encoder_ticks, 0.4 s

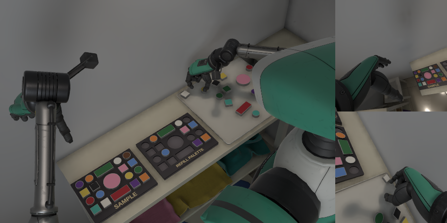R joints 39 52 -46 80 64 -44 -6, 567 -316 57, 1 0 -100, 93 37 1, 20, tips 15 22 124, 15 72 125, 7 43 74, -10 41 66, -22 39 60. L joints 94 61 -56 107 74 -96 40, 499 261 470, 0 0 -100, -100 0 0, 96, tips 15 12 123, 21 -106 124, 4 -106 125, -13 -107 122, -28 -104 102. Torso joints 303. Base. Camera -58 442 1096, 47 -44 -77, -74 -67 -7
2490,2643,1525,2958,2780,1550,1975,20,15,22,124,15,72,125,7,43,74,-10,41,66,-22,39,60,3118,2738,1415,3260,2888,957,2500,96,15,12,123,21,-106,124,4,-106,125,-13,-107,122,-28,-104,102,303,0,0,2048

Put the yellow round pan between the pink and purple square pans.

2485,2642,1537,2885,2843,1569,1881,20,15,22,124,15,72,125,7,43,73,-10,41,66,-21,39,59,3118,2738,1415,3260,2888,957,2500,96,15,12,123,21,-106,124,4,-106,125,-13,-107,122,-28,-104,102,303,0,0,2048
